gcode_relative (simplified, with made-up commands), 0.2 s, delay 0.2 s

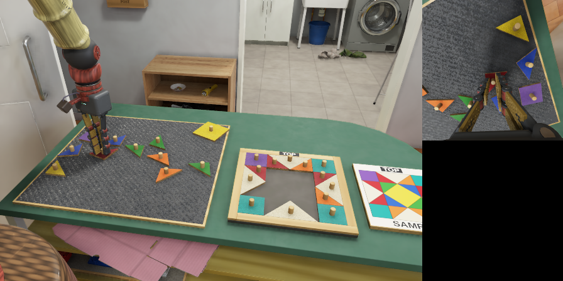R 597 79 887, 0 0 -100, 34 94 0, 15. Camera -114 -404 1430, 82 19 -55, 22 -98 -1

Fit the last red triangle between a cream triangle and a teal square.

G91 G1 X0.0 Y0.0 Z1.7 A-0.1 B0.1 C0.0 S8.4
